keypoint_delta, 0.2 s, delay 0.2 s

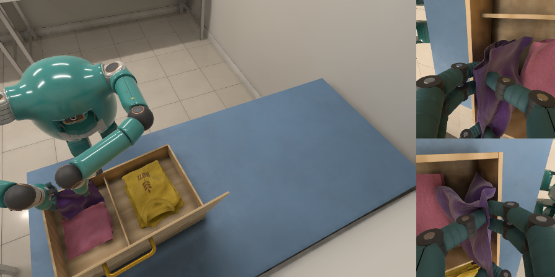R -526 881 330, -17 92 35, -48 -39 79, 0, tips 0 -7 142, 12 8 144, -12 8 145. L -430 881 384, -24 92 31, 43 38 -81, 0, tips 0 8 142, 12 -9 145, -12 -9 145. Base. Camera 1030, 4 82 57, 100 -5 0

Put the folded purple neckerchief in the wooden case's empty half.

R511508478501499499501499499t500522487i500482491m500482491 L513507478501500500501500500t500478487i500520490m500519491
